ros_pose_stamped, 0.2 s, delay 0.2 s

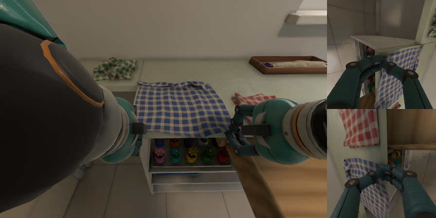R 360 -162 812, 59 0 -81, -81 0 -59, 0, tips 0 -5 141, 12 6 143, -12 6 143. L 359 67 811, 56 0 -83, 83 -1 56, 0, tips 0 5 141, 12 -6 144, -12 -6 144. Base. Head 0 44. Camera 190 0 1044, 72 0 -69, 0 -100 0
right_pose: {position: {x: 0.3598, y: -0.1623, z: 0.8122}, orientation: {x: -0.673, y: 0.673, z: -0.219, w: 0.216}}
right_gripper: {position: 0.0000}
right_thumb: {thumb_x: 0.0000, thumb_y: -0.0047, thumb_z: 0.1409}
right_index: {index_x: 0.0115, index_y: 0.0057, index_z: 0.1433}
right_middle: {middle_x: -0.0115, middle_y: 0.0062, middle_z: 0.1433}
left_pose: {position: {x: 0.3586, y: 0.0674, z: 0.8114}, orientation: {x: 0.678, y: 0.673, z: 0.210, w: 0.207}}
left_gripper: {position: 0.0000}
left_thumb: {thumb_x: 0.0000, thumb_y: 0.0053, thumb_z: 0.1412}
left_index: {index_x: 0.0115, index_y: -0.0062, index_z: 0.1437}
left_middle: {middle_x: -0.0115, middle_y: -0.0061, middle_z: 0.1437}
base: {forward: 0.0000, left: 0.0000, turn_left: 0.000}
head: {pan: 0.001, tilt: 0.767}

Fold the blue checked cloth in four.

right_pose: {position: {x: 0.3622, y: -0.1624, z: 0.8183}, orientation: {x: -0.673, y: 0.673, z: -0.218, w: 0.216}}
right_thumb: {thumb_x: 0.0000, thumb_y: 0.0058, thumb_z: 0.1359}
right_index: {index_x: 0.0115, index_y: -0.0033, index_z: 0.1393}
right_middle: {middle_x: -0.0115, middle_y: -0.0027, middle_z: 0.1395}
left_pose: {position: {x: 0.3601, y: 0.0674, z: 0.8177}, orientation: {x: 0.677, y: 0.672, z: 0.213, w: 0.209}}
left_thumb: {thumb_x: 0.0000, thumb_y: -0.0027, thumb_z: 0.1378}
left_index: {index_x: 0.0115, index_y: 0.0014, index_z: 0.1409}
left_middle: {middle_x: -0.0115, middle_y: 0.0015, middle_z: 0.1410}
base: {forward: -0.0001, left: 0.0000, turn_left: 0.000}
